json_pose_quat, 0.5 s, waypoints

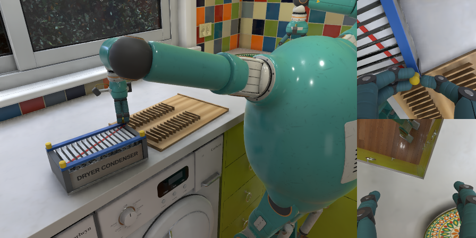R 311 -348 201, 1 1 -100, 84 54 1, 126, tips 0 -75 146, 12 74 147, -12 74 147. L 328 492 95, -3 2 -100, 97 -25 -4, 10, tips 0 14 129, 12 -11 131, -12 -14 131. Base. Camera -514 767 525, 77 -46 -45, -52 -85 -3
{"right": {"position": [0.311, -0.348, 0.201], "rotation": [0.003, 0.479, 0.878, 0.005], "gripper": 0.126, "thumb": [0.000, -0.075, 0.146], "index": [0.012, 0.074, 0.147], "middle": [-0.012, 0.074, 0.147]}, "left": {"position": [0.328, 0.492, 0.095], "rotation": [0.020, -0.792, -0.610, 0.007], "gripper": 0.010, "thumb": [0.000, 0.014, 0.129], "index": [0.012, -0.011, 0.131], "middle": [-0.012, -0.014, 0.131]}, "base": [0.000, 0.000, 0.000]}

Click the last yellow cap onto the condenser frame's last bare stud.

{"right": {"rotation": [0.002, 0.479, 0.878, 0.005]}, "left": {"position": [0.327, 0.492, 0.108], "rotation": [0.018, -0.792, -0.610, 0.007], "gripper": 0.022, "thumb": [0.000, 0.022, 0.130], "index": [0.012, -0.021, 0.131], "middle": [-0.012, -0.021, 0.131]}}
